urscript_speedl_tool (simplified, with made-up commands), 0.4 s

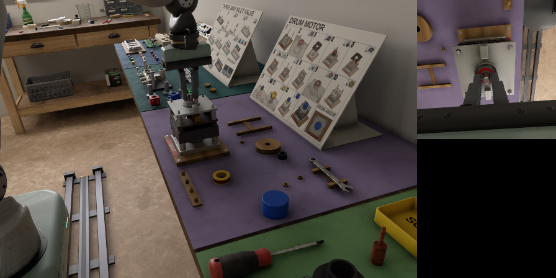R -66 292 812, 0 100 0, -95 0 -31, 16. Camera 442, -3 46 89, 100 7 0

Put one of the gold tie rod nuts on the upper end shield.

speedl(in_tool([0.003, -0.002, -0.049, 0.00, 0.00, 0.00]), a=5)
rq_move(217)
